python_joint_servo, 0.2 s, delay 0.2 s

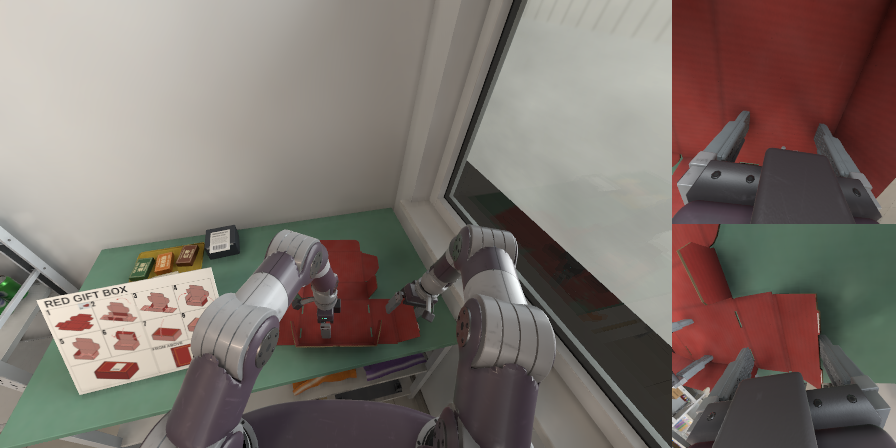R joints 15 49 33 76 38 33 -50, 459 -219 54, -1 35 -94, 2 -94 -35, 93. L joints -22 57 26 78 0 18 -69, 444 34 15, 0 0 -100, -100 1 0, 93. Torso joints 791. Base. Camera 23 -1 871, 72 1 -69, 1 -100 0
right.servo_j([0.260, 0.861, 0.581, 1.324, 0.656, 0.577, -0.871])
right.gripper.move(0.093)
left.servo_j([-0.381, 0.997, 0.455, 1.367, 0.007, 0.321, -1.203])
left.gripper.move(0.093)
torso.move(0.791)
base.move(0.000, 0.000, 0.000)

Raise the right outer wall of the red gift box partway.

right.servo_j([0.204, 0.792, 0.590, 1.380, 0.678, 0.568, -0.835])
left.servo_j([-0.380, 1.018, 0.456, 1.353, 0.016, 0.317, -1.213])
left.gripper.move(0.094)
